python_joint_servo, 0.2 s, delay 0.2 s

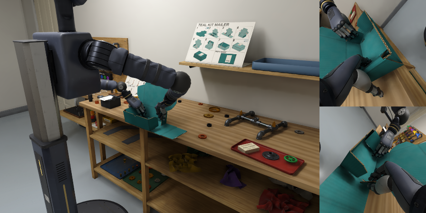R joints 63 42 -95 86 102 -30 -67, 532 -119 839, 25 5 -97, 3 100 5, 6, tips 15 35 125, 21 55 126, 4 55 126, -13 60 121, -28 61 110. L joints 38 35 -64 88 60 -47 -46, 522 114 801, 26 13 -96, -15 99 9, 92, tips 15 6 125, 20 -102 125, 4 -100 125, -12 -102 121, -28 -98 106. Torso joints 774. Base. Camera -461 -1004 1381, 70 64 -33, 67 -74 -1
right.servo_j([1.104, 0.735, -1.663, 1.496, 1.784, -0.523, -1.165])
right.gripper.move(0.006)
right.move_thumb(0.015, 0.035, 0.125)
right.move_index(0.021, 0.055, 0.126)
right.move_middle(0.004, 0.055, 0.126)
right.move_ring(-0.013, 0.060, 0.121)
right.move_little(-0.028, 0.061, 0.110)
left.servo_j([0.671, 0.617, -1.111, 1.535, 1.054, -0.829, -0.809])
left.gripper.move(0.092)
left.move_thumb(0.015, 0.006, 0.125)
left.move_index(0.020, -0.102, 0.125)
left.move_middle(0.004, -0.100, 0.125)
left.move_ring(-0.012, -0.102, 0.121)
left.move_little(-0.028, -0.098, 0.106)
torso.move(0.774)
base.move(0.000, 0.000, 0.000)

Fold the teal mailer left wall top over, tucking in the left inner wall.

right.servo_j([1.100, 0.731, -1.657, 1.482, 1.797, -0.530, -1.180])
right.gripper.move(0.000)
right.move_thumb(0.019, 0.069, 0.108)
right.move_index(0.020, 0.037, 0.118)
right.move_middle(0.004, 0.046, 0.121)
right.move_ring(-0.012, 0.054, 0.120)
right.move_little(-0.027, 0.059, 0.109)
left.servo_j([0.665, 0.591, -1.133, 1.508, 0.981, -0.838, -0.769])
left.gripper.move(0.095)
left.move_thumb(0.016, 0.009, 0.124)
left.move_index(0.021, -0.102, 0.125)
left.move_ring(-0.012, -0.101, 0.122)
left.move_little(-0.028, -0.097, 0.106)
torso.move(0.773)
